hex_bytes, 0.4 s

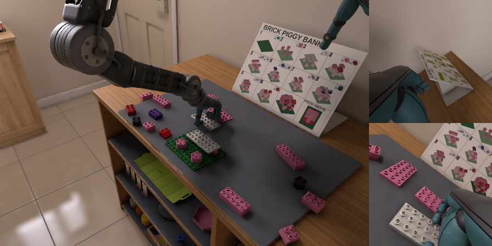R 74 602 855, 1 100 2, 79 -2 61, 20, tips 16 22 106, 17 70 107, 6 44 72, -10 40 63. L 313 207 515, 0 100 0, -60 0 80, 96, tips 15 12 123, 21 -106 124, 4 -106 125, -13 -107 122. Base. Camera 614, -1 58 82, 100 1 0

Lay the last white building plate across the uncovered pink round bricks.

798764621800800800F337FF7DA8087F68188128008017CD8008017C4800800800800800800000800800800800800800800800800800800800800800800
